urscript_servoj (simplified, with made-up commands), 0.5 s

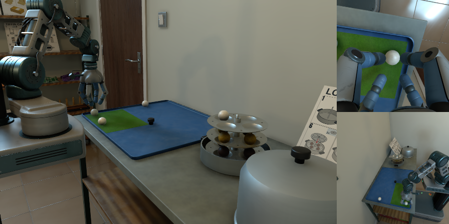R joints -100 66 24 106 0 50 -18, 347 382 899, 0 0 -100, 60 80 0, 44, tips 0 -31 157, 31 0 157, 0 32 158, -31 0 157. Torso joints 582. Base. Camera -79 -905 1243, 54 79 -29, 83 -56 1
servoj([-1.7474, 1.1443, 0.4266, 1.8451, -0.0012, 0.8680, -0.3211])
rq_move(186)
set_thumb([0.000, -0.031, 0.157])
set_index([0.031, 0.000, 0.157])
set_middle([0.000, 0.032, 0.158])
set_ring([-0.031, 0.000, 0.157])
set_torso([0.582])
set_base([0.000, 0.000, 0.0000])

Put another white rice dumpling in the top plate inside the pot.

servoj([-1.7403, 1.1374, 0.4854, 1.8628, 0.0021, 0.7991, -0.3239])
set_thumb([0.000, -0.030, 0.157])
set_ring([-0.030, 0.000, 0.157])
set_base([0.000, 0.000, 0.0003])
